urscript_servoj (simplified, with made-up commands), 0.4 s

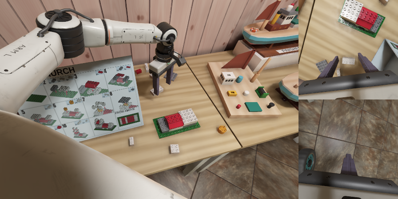R joints -16 9 10 28 -85 -3 -100, 73 -423 333, 19 -27 -94, -5 -96 26, 0. L joints 86 24 -102 63 -87 74 -68, 584 170 812, 2 -3 -100, -95 30 -3, 80. Torso joints 343. Base. Head 25 52. Camera 138 32 1305, 56 26 -79, 42 -91 0
right: servoj([-0.2878, 0.1532, 0.1708, 0.4921, -1.4847, -0.0549, -1.7396])
right: rq_move(255)
left: servoj([1.4931, 0.4119, -1.7715, 1.0979, -1.5189, 1.2953, -1.1894])
left: rq_move(95)
set_torso([0.343])
set_base([0.000, 0.000, 0.0000])
set_head([0.4372, 0.9071])

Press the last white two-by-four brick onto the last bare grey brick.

right: servoj([-0.2877, 0.1533, 0.1707, 0.4918, -1.4856, -0.0548, -1.7384])
left: servoj([1.4522, 0.3843, -1.7708, 0.9372, -1.5113, 1.3040, -1.5261])
set_base([0.000, 0.000, 0.0002])
